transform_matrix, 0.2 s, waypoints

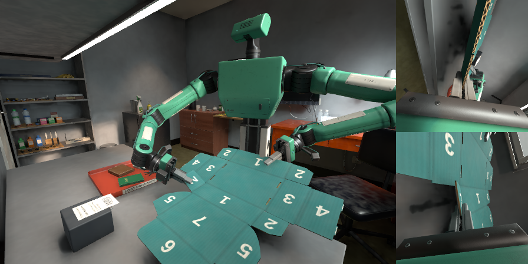R 587 -82 94, -20 89 -41, 17 44 88, 2. L 398 165 143, 72 -55 -43, 44 -11 89, 3. Base. Camera 1099 256 429, -84 -48 -23, -49 87 -2
right matrix: -0.964 0.168 -0.204 0.587 -0.112 0.441 0.891 -0.082 0.240 0.882 -0.406 0.094; gripper: 0.002
left matrix: 0.537 0.443 0.718 0.398 0.828 -0.112 -0.550 0.165 -0.163 0.889 -0.427 0.143; gripper: 0.003
base: 0.000 0.000 0.000

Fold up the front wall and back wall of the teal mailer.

right matrix: -0.994 -0.021 -0.108 0.582 -0.104 0.488 0.866 -0.081 0.035 0.872 -0.488 0.102; gripper: 0.001
left matrix: 0.506 0.580 0.638 0.400 0.836 -0.149 -0.528 0.163 -0.212 0.801 -0.560 0.139; gripper: 0.000
